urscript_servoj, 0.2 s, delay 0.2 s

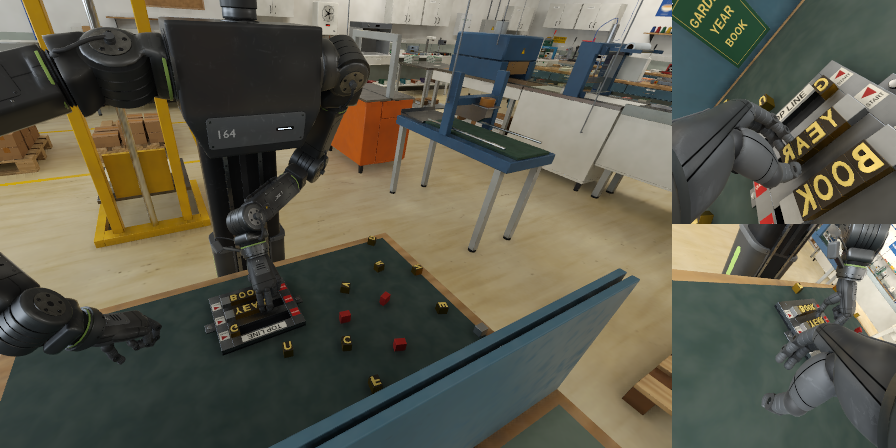R joints 56 77 -108 107 113 -46 -110, 250 -304 929, 0 0 -100, -44 90 0, 38, tips 13 14 105, 20 64 105, 6 65 105, -8 34 56, -18 33 50. L joints -30 1 -54 106 -57 -67 59, 203 -46 891, 1 5 -100, -100 0 -1, 19, tips 12 -23 104, 20 -55 105, 5 -55 105, -8 -36 47, -18 -35 43. Torso joints 924. Base. Camera 751 -171 1474, -73 42 -54, 46 88 5
servoj([0.9730, 1.3406, -1.8854, 1.8698, 1.9678, -0.8025, -1.9181]) # right
rq_move(135) # right
set_thumb([0.013, 0.014, 0.105]) # right
set_index([0.020, 0.064, 0.105]) # right
set_middle([0.006, 0.065, 0.105]) # right
set_ring([-0.008, 0.034, 0.056]) # right
set_little([-0.018, 0.033, 0.050]) # right
servoj([-0.5260, 0.0146, -0.9382, 1.8499, -0.9927, -1.1663, 1.0225]) # left
rq_move(194) # left
set_thumb([0.012, -0.023, 0.104]) # left
set_index([0.020, -0.055, 0.105]) # left
set_middle([0.005, -0.055, 0.105]) # left
set_ring([-0.008, -0.036, 0.047]) # left
set_little([-0.018, -0.035, 0.043]) # left
set_torso([0.924])
set_base([0.000, 0.000, 0.0000])

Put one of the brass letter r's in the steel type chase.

servoj([0.9521, 1.2968, -1.8994, 1.9619, 1.8614, -0.6576, -1.6859]) # right
rq_move(134) # right
set_thumb([0.012, 0.014, 0.105]) # right
servoj([-0.5265, 0.0143, -0.9384, 1.8519, -0.9918, -1.1670, 1.0201]) # left
rq_move(188) # left
set_thumb([0.012, -0.022, 0.104]) # left
set_index([0.019, -0.056, 0.105]) # left
set_middle([0.005, -0.056, 0.105]) # left
set_ring([-0.009, -0.035, 0.047]) # left
set_base([0.000, 0.000, -0.0002])
